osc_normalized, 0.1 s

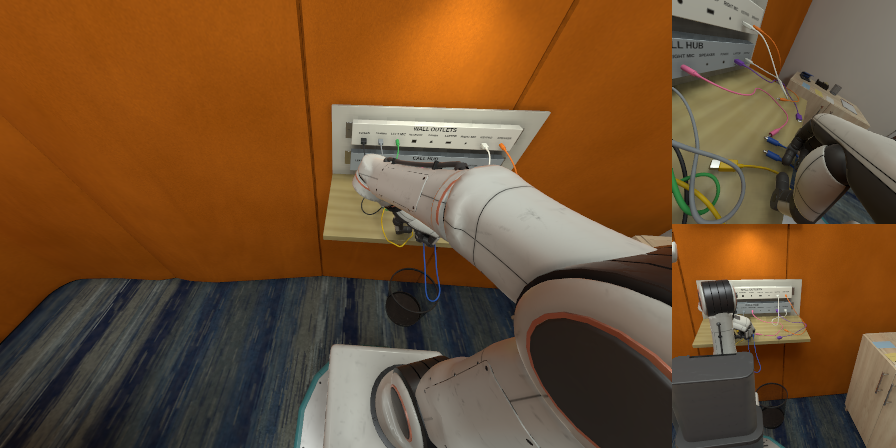R 473 -49 889, 14 -7 -99, -1 -100 7, 4, tips 24 48 155, 26 85 157, 9 61 105, -14 57 94, -30 56 85. Base. Camera 19 162 1418, 67 4 -74, 7 -100 0

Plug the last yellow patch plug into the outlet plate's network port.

[0.010, 0.001, 0.032, -0.001, 0.014, 0.028, 0.94, 0.000, 0.000, 0.000, 0.000, 0.000, 0.000, 0.000, 0.000, 0.000, 0.000, 0.000, 0.000, 0.000, 0.000, 0.000, 0.000, 0.000, 0.000]
